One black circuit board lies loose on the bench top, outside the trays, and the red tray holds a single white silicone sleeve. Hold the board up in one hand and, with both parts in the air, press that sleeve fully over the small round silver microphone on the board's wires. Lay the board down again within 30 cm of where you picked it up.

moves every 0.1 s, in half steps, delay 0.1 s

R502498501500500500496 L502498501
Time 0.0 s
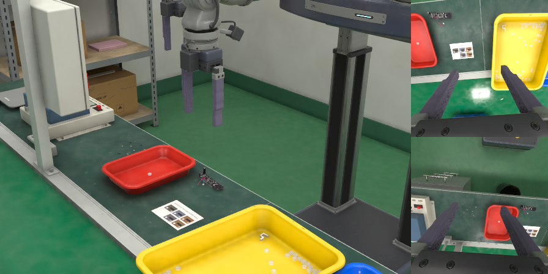C525 R481608618500600500563500423080e503545632 L500608502500600500563500423080e519545518

R499498493497496501500 L502498505501506503500
R495498484495490502491 L504498513501514507493
R492498471491484504500 L506498523502524510500
R490496463487480504494 L507496530502530514490
R489496456485476503500 L507496535502536514500
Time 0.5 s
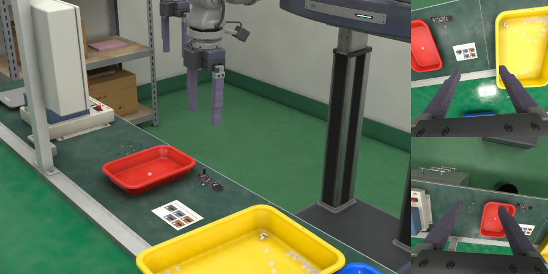C525 R480608615498600496569498428067e503545631 L500608505496600501554503416069e522545519

R487494455485474503494 L509494536501536516496
R487494455486474506500 L509494536503538517500
R487494455486474506494 L509492536503538517496
R488492453484474505500 L509492536503538515500
R485492454484474505494 L507492535503536515495
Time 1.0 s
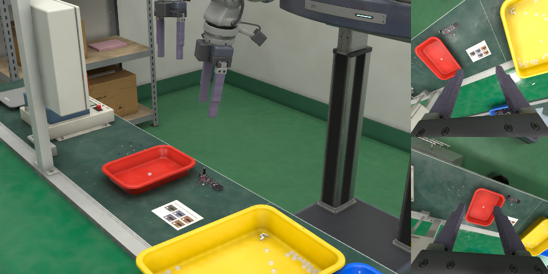C525 R477607603497599483583493445053e500545628 L502607513483598506524510404060e531545525

R485490454484476505500 L507490535503536517500
R487490455485476503494 L509488536503538517496
R487488455485474503500 L509488536503538517500
R487488455486474506494 L507488535503538515496
R487488455486474506500 L507488535501536516500
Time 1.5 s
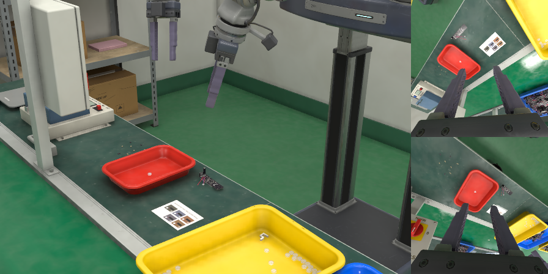C525 R473605592498595470593491465037e496545625 L504605522473595516491514401048e539545529

R488486453484474505494 L509486536501536516495
R487484455485476503500 L509484536503536517500
R487484455484476505500 L508484538503538515500
R487484455484474505500 L506484537503538515500
R487484455484474505500 L509486536503538515500
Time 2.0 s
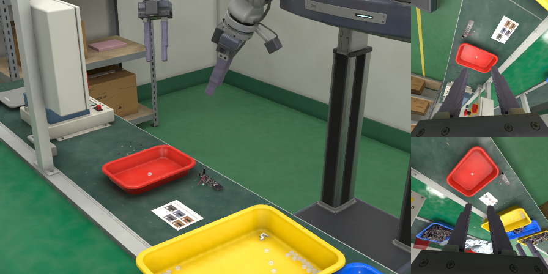C525 R470602581502591458599492487029e490545621 L505602531467591527459512409042e544545531

R485484454485474503500 L509484536503538517500
R487484455485476503500 L509484536503538517500
R487482455484476505500 L507484535503536517500
R487482455484474505500 L509484536503536515500
R488482458487476504500 L508486533502534514500
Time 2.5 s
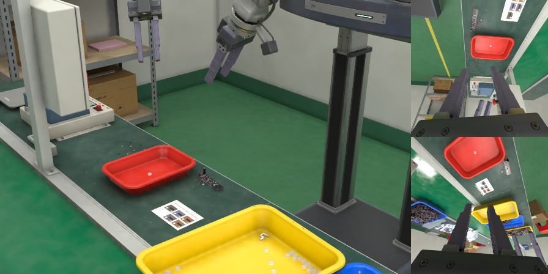C525 R466598570509585448599496509029e483545616 L507598539465585539432506427042e547545532

R491486464489480503500 L508488529503530513500
R493488474491484504500 L504490522502522510500
R496490482492488503500 L503492515501516507500
R497492489 L502494510502510505500
hold
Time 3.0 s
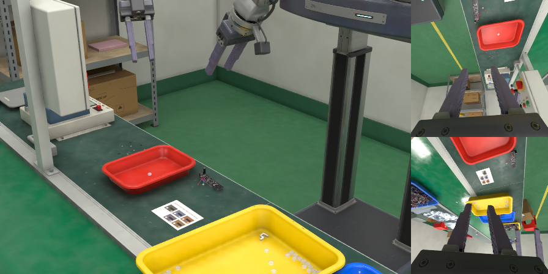C525 R464596562514581443597500524029e476545612 L508596545467582547418500443042e547545532

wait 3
L502498501
hold
R504496502 L504498502
hold
L502498501
R500498500
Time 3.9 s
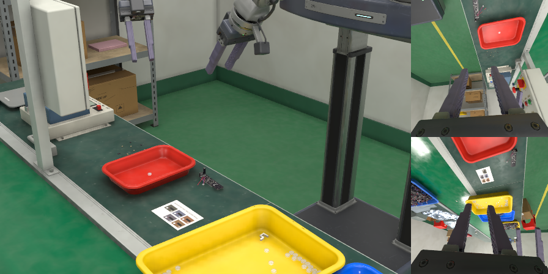C525 R464596562515580442597500524029e476545612 L509596545467581548417500444042e548545532

hold
hold
R502502501 L502504501
R502510501e500514500 L502512501e500514500
R502522501e500524500 L502522501e500524500
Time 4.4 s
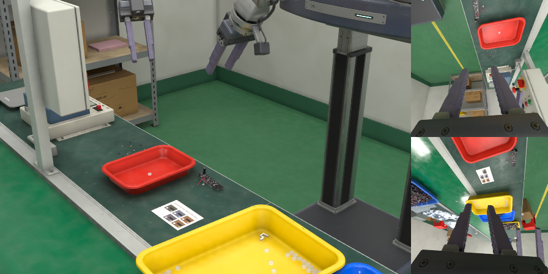C525 R464596562515580442597500524029e476545612 L509597545467581548417500444042e547545532

R500530500e500534500 L500532500e500534500
R502540501e500542500 L500540500e498542499
R502548501e499546497 L500550500e497546501
R502556501e500548496 L502556501e497548505
R500560500e499550493 L502562501e496550507
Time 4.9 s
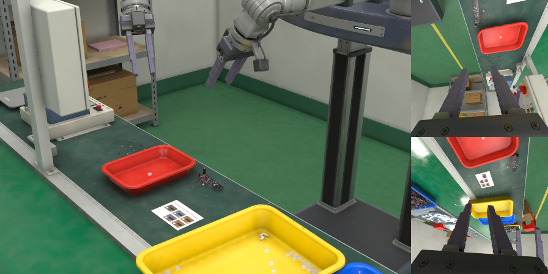C525 R464606562514581443597500524029e476554612 L508606545467582548417500444042e547554532

R500558500e500548496 L502560501e497548505
R502554501e500548500 L502554501e499548502
R502554501e500548500 L502556501e499548502
R502554501e500548500 L502554501e499548502
R500554500e498548499 L499554502e497548501
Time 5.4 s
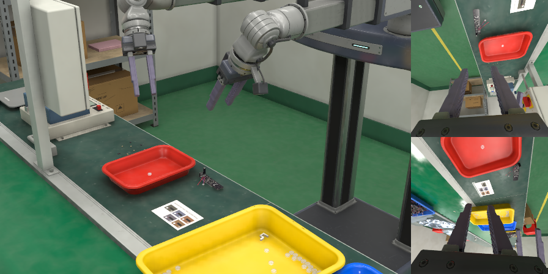C525 R464619562514582444597500524029e476566611 L509619545468582547417500444042e547566533

R500554500e500548500 L500554500e497548501
R500554500e500548500 L500554500e497548501
R502554501e500548500 L502554501e499548502
R502554501e500548500 L502554501e499548502
R502554501e500550500 L502556501e499550502
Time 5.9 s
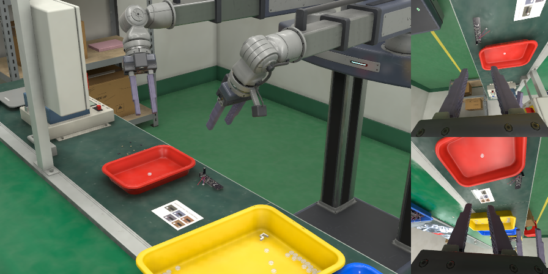C525 R464631562514582444597500524029e476579611 L509632545468582547417500444042e547579533

R502552501e500548500 L500554500e499548502
R502554501e500548500 L500556500e499548502
R499554502e498548499 L502554501e499548502
R500554500e498548499 L502556501e499548502
R500554500e498548499 L502556501e499548502
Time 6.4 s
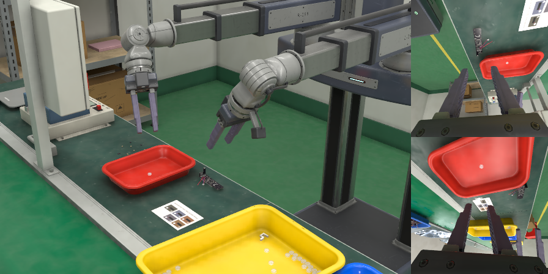C525 R464644562514582444597500524029e476591611 L509644545468582547417500444042e547591533

R502552501e500548500 L500554500e497548501
R502554501e500548500 L500554500e500548500
R502554501e500548500 L500554500e499548502
R500554500e498548499 L502554501e499548502
R500550500e499548502 L502552501e500548500
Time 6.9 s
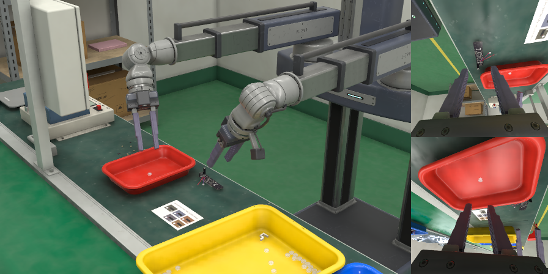C525 R464656562514582444597500524029e476604611 L509657545468582547417500444042e547604533

R500542500e497548505 L502544501e502548496
R502532501e499540506 L500534500e503540495
R501520503e500526504 L500522500e501526498
R501508503
hold
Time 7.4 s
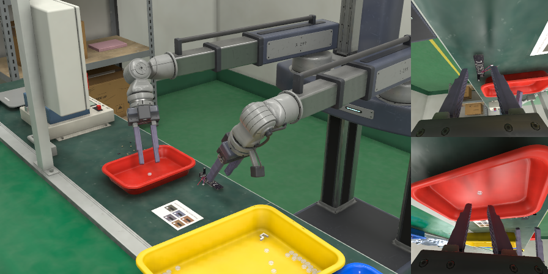C525 R464665562515580442597500524029e476614612 L508666545467581548417500444042e547614532

L502498501
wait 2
R500506500505500503500 L502508501495500497500
R500514500512500504494 L500516500488500492493
R500522500518500505500 L500524500481500488500
R500524500524500506500 L500526500479500485500
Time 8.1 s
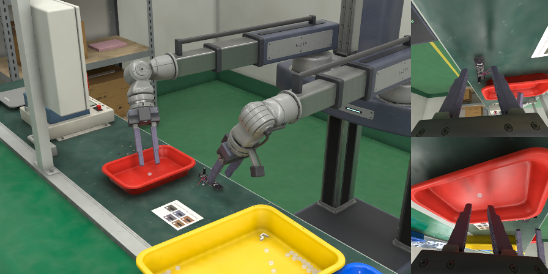C525 R464667562513583445597500524029e477615610 L509667545469584545417500444042e547615534

R500524500524500506500 L501524503479500485500
R500520500521500506500 L501520503480500487500
R500514500516500504500 L500514500485500490500
R499508502510500503500 L500508500490500493500
hold
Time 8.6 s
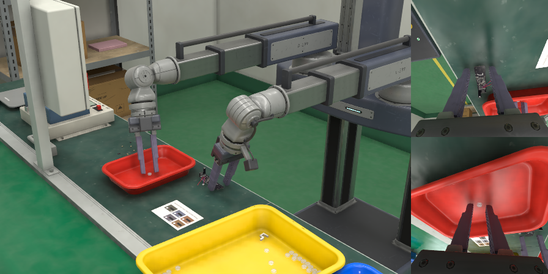C525 R464672562510592461597500524023e478614601 L509673545479593531417500444035e541614542

R502500501502500501500
hold
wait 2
R500498500500500500477 L502498501500500500465
hold
hold
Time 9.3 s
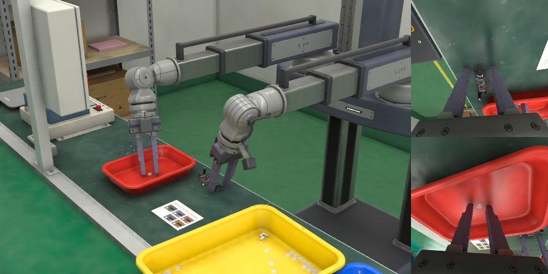C525 R464673562509593463597500524023e478614600 L508673545481594529417500444035e540614542

hold
hold
hold
hold
hold
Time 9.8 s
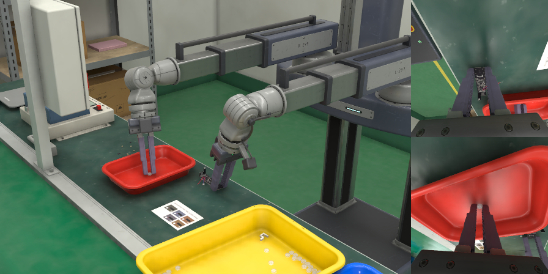C525 R464673562509593463597500524009e478614600 L509673545481594529417500444020e541614542

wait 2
R502492501 L500494500
R502480501e500482500 L500480500e502482501
R502462501e499466502 L500462500e503466499
R500446500e498454504 L502446501e504454497
R500440500e497450505 L502440501e504450497
R500440500e498450504 L502440501e504450497
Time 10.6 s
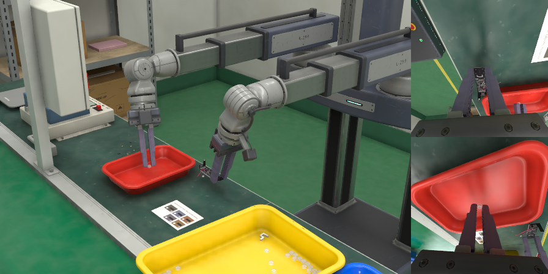C525 R464666562509592463597500524009e478609600 L508666545480594529417500444020e540609542

R502448501e501450498 L500448500e501450503
R502464501e501466498 L500466500e500466504
hold
hold
R500500500 L502500501
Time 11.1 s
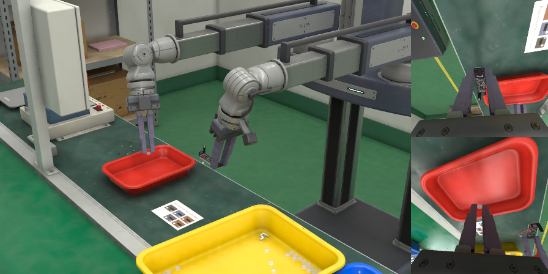C525 R464657562509592463597500524009e478599600 L508658545481594529417500444020e540599542

hold
hold
R515490501492500498500 L495498506500506500500
R529484504484502496500 L487498511500514500500
R545478505479504496500 L477500519498524499500
R551478506482506495500 L469500525496530498500
